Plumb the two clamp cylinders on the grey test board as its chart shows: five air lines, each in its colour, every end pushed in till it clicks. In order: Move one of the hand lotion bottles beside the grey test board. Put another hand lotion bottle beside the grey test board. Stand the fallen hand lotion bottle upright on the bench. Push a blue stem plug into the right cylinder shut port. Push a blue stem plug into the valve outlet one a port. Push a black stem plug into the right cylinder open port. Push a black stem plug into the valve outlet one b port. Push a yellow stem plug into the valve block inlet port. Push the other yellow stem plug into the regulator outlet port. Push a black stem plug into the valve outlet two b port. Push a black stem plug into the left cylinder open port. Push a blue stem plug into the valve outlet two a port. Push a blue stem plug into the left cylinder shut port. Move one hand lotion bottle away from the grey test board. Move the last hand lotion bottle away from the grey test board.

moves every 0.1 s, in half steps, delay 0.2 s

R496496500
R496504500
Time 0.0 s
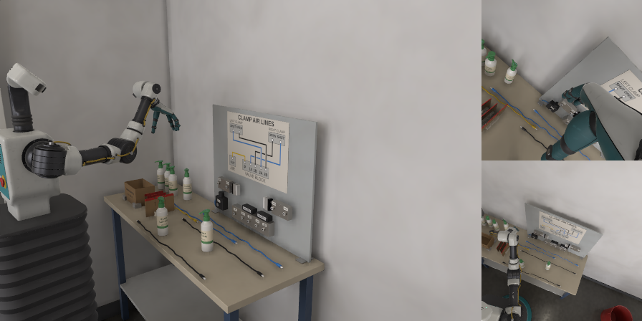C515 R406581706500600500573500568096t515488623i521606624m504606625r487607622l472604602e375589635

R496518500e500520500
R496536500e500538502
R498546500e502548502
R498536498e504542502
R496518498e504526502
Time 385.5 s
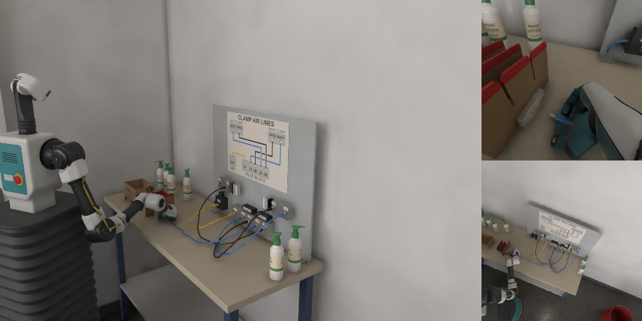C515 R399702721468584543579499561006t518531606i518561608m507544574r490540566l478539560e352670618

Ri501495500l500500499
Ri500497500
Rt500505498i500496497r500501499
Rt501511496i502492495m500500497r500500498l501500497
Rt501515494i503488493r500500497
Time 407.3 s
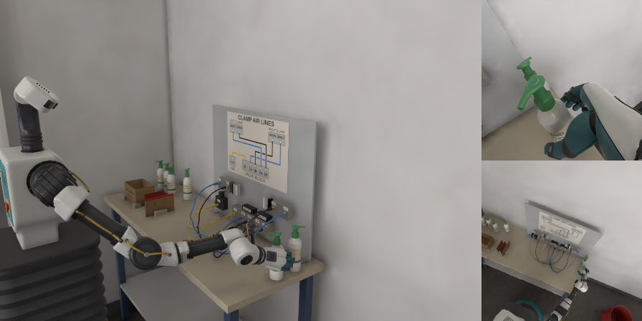C515 R531679576513558581599500484075t515502624i521592626m504591626r487592622l473592608e420645526

Rt500505500i500497500m500495500r500495500l499500499
Rt500505500i500497500m500495500r500495500l499502499
Rt500505500i500497500m500495500r500495500l499503498
Rt500505500i500497500m500495500r500495500l499503498
Rt500504500i500497500m500495500r500495500l499504498
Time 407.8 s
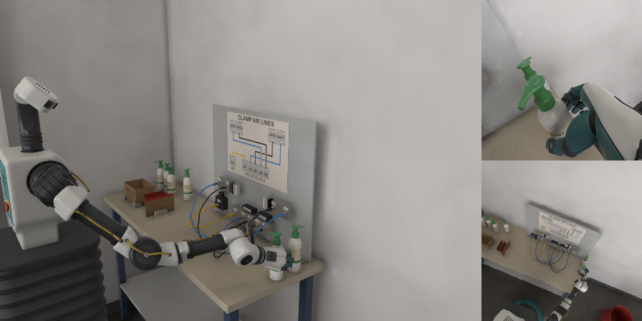C515 R531679577513558581599500484059t515510624i521587626m504582626r487583622l473582611e420645526

Rt500504500i500497500m500495500r500495500l499508498
Rt500504500i500496500m500494500r500495500
Rt500499500m500494500r500495500
Ri500496500m500500499r500495500
Ri500495500r500495500
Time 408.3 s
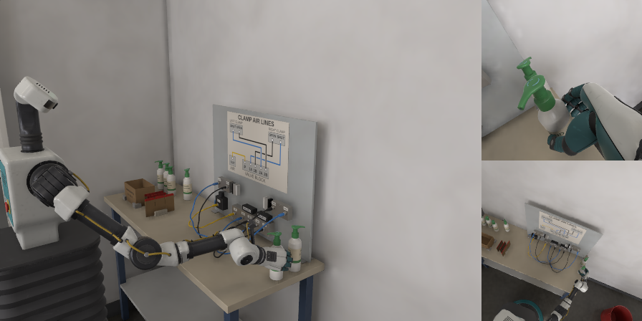C515 R531679577513558581599500484049t515515624i521582626m504576626r488575622l473589609e420645526

Ri500495499r500495500
Ri500494500r500495500
Ri501495500r500499500
Rt500506500i500498500m500499500r500502500
Rt501519497i500494498m500496499
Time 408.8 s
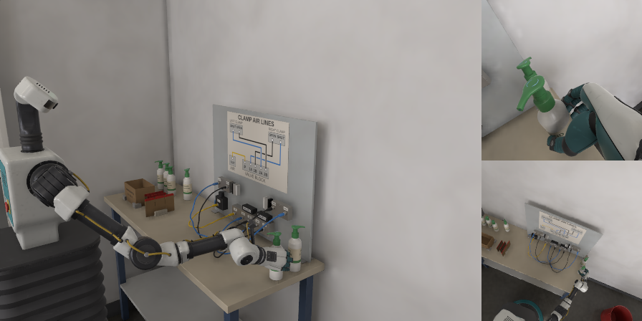C515 R531679576513558581599500484048t515512624i521575626m504576625r487569622l472590609e420645526

Rt502530494i499487497m500493499l500499500
Rt502531492i500484496m500492498r500499499
Rt502531492i500481496m500490498r500494499l500499500
Rr500495499l500498501
R498494500m501489498
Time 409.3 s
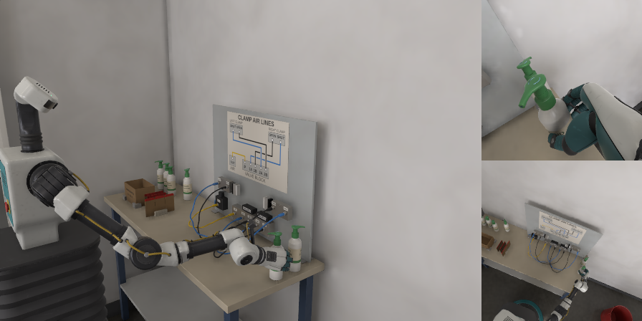C515 R531679577513558581599500484043t516517624i521575625m504576625r487571622l472589609e420645526

R498486500m501490498r501496499
R496474500l500501500
R496458500
R496452500
R496460500
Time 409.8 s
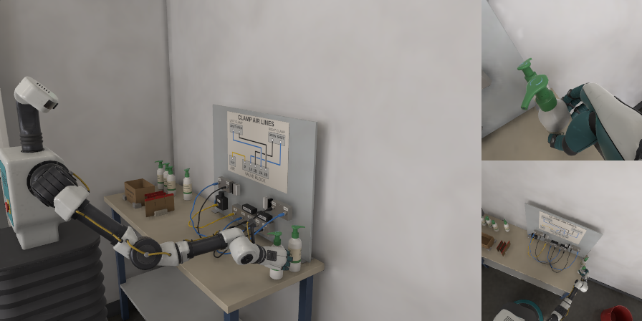C515 R531677577513558581599500484043t515517624i522575625m504575625r488569621l472587610e420646525

hold
hold
hold
hold
R484476503500496498500
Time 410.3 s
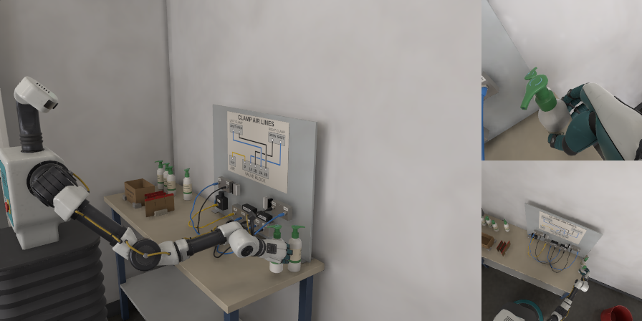C515 R531672577513558581599500484043t515517624i522575625m504575625r488569621l472588610e420646524

R469460508500492498500
R445452514498484496500
R423458522496480496500
R404466528494476496500
R394472530494474498500
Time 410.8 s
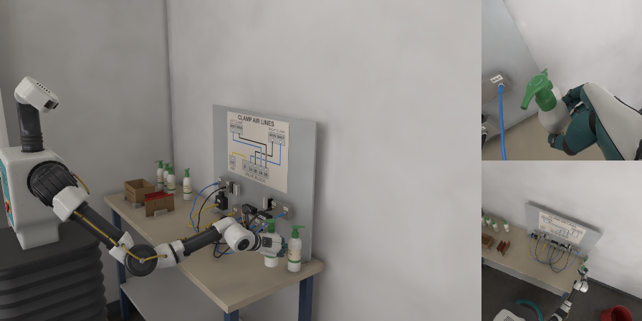C515 R521665579507559580600498493043t515517624i522575625m504575625r488569621l472588610e416650518

R390476531494472498500
R390478531494472500500
R390478535492470501500
R395476540492470503500
R404474556490466503500
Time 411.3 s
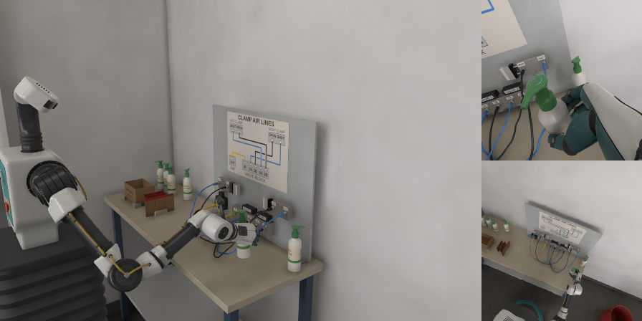C515 R494659587490564576599497515043t515517624i522575625m504575625r488569621l472588610e406657510

R415474573490464505500
R431486588494464504500
R439502597500466504500
R448518598504470504500
R449524598508474503500
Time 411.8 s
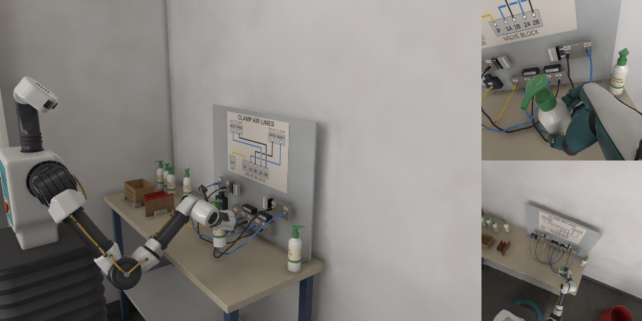C515 R474657605467567566590502543043t515517624i522574625m504575625r488569621l472588610e404660525

R447530596510476503500
R449534590510478503500
R456544576508482501500
R464554557506488502500
R478560530
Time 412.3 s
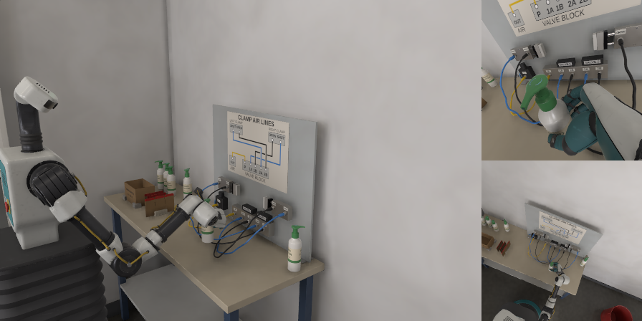C515 R461666628452561563579500561043t515517624i522574625m504575625r488569621l472588610e397660544

R491554509
R498538498t503532491i498481495m500489496r500498500
R498520498
R498506498
hold
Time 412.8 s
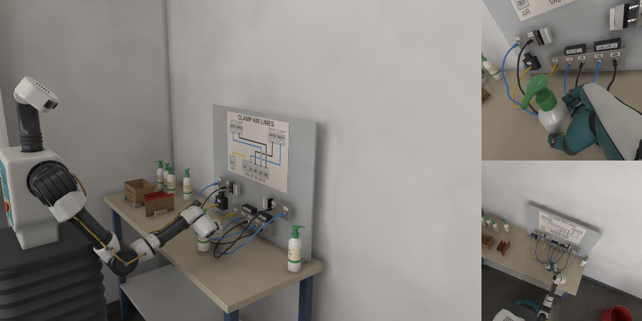C515 R459678631450560563578500563043t516517624i520575625m504575625r487569622l472588610e394661546

hold
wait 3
R500496500
hold
hold
hold
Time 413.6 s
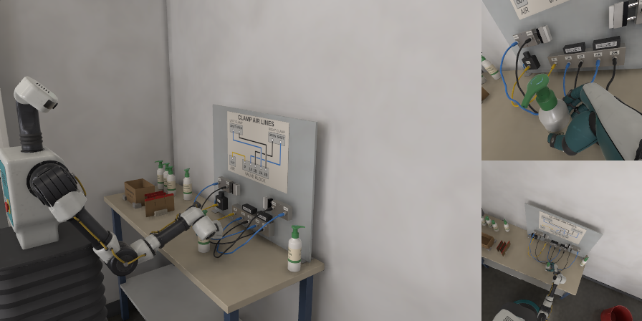C515 R459679631450560563578500562043t516517624i520575625m504575625r487569622l472588610e394661546

R496496500t500516497i500490498m500495498r500499500
Rt499500500i500499500m500499500r500500501l500501500
Rt500498500i500502500m500502500r500502500l500502499
Rt501497500i500504500m500504500r500505500l500504499
R498498500t501492500i500511500m500511500r500513500l500509496
Rt500484499i500515500m500515500r500519500l500512495
Rt499489500l500508497
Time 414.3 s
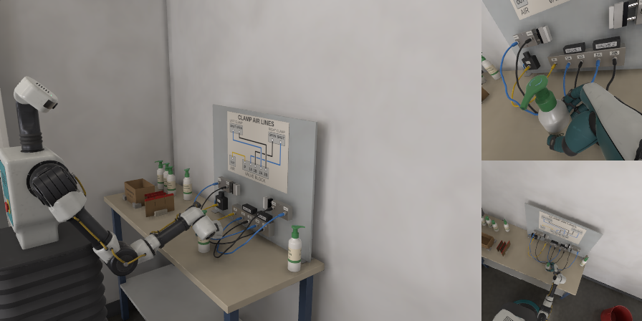C515 R459679631450560563578500562051t516512624i520578625m504578625r487573622l472591609e394661546

Rt499495500i501505500r500510499l500501500
Rt499501500l500496502
Rl500494503
hold
hold
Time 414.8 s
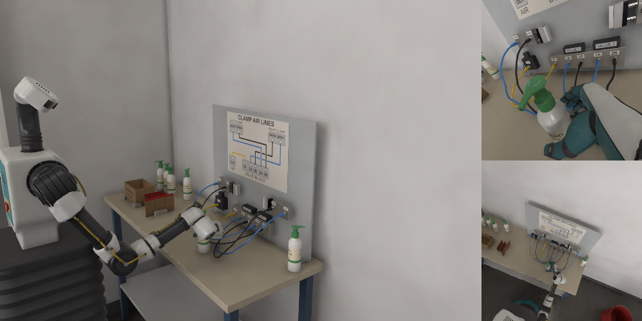C515 R459679631450560563578500562075t515501624i521591626m504592625r487592621l472597606e394661546

R500494496
R507490487498500498500
R516480477
R527470464
R533460457
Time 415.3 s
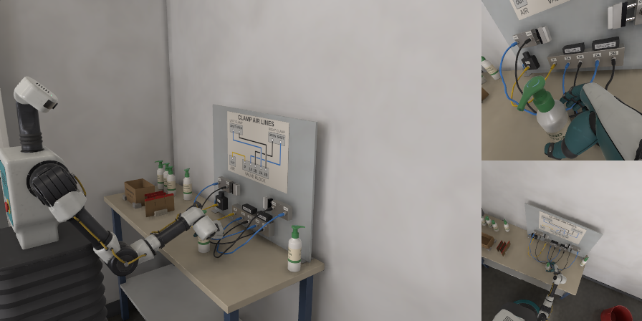C515 R460678630451561562578500562075t515502624i521591626m504592625r487592621l472594608e396661544

R534452453
R525458464
R511476481
hold
hold
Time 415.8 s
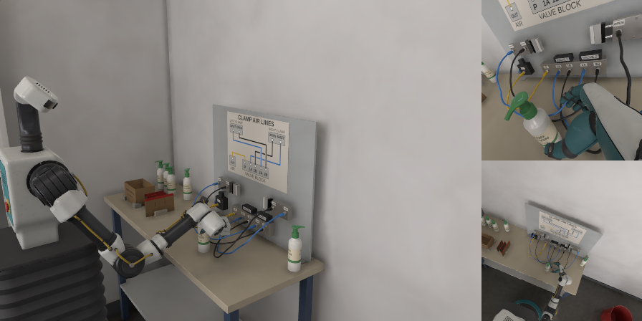C515 R468669620451561562578500562075t515502624i521591626m504592625r487592621l472594608e403659537

hold
R506478500502498498500
R514458499504498496500
R524436498507498491500
R528428496509498489500
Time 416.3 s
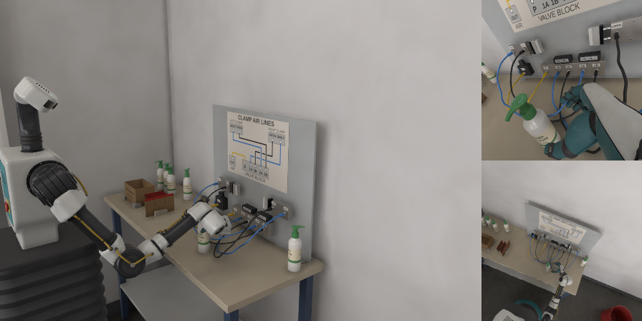C515 R469667620451561562578498563075t515502624i521591626m504592625r487592621l472594608e405657537

R534414493509496485500
R537410491509494483500
R538408493508490479500
R536412495506488477500
R530420496504488478500
